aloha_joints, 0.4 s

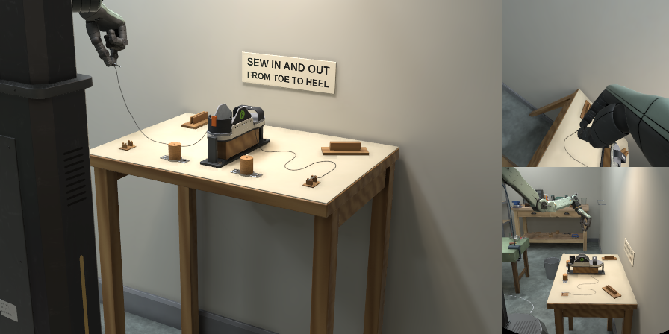R joints -53 38 60 -36 -91 45, 556 439 1008, -9 -31 -95, 100 -4 -9, 0, tips 19 48 148, 22 66 150, 8 53 81, -14 50 72. Torso joints 817. Base. Camera -889 -977 1380, 79 52 -33, 55 -83 1
[-0.924, 0.659, 1.047, -0.620, -1.581, 0.793, 0.00, 0.019, 0.048, 0.148, 0.022, 0.066, 0.150, 0.008, 0.053, 0.081, -0.014, 0.050, 0.072, 0.817, 0.000, 0.000, 0.000]

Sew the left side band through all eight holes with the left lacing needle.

[-0.876, 0.646, 1.041, -0.609, -1.583, 0.733, 0.00, 0.020, 0.051, 0.147, 0.023, 0.062, 0.149, 0.008, 0.053, 0.081, -0.014, 0.050, 0.072, 0.817, 0.000, 0.000, 0.000]
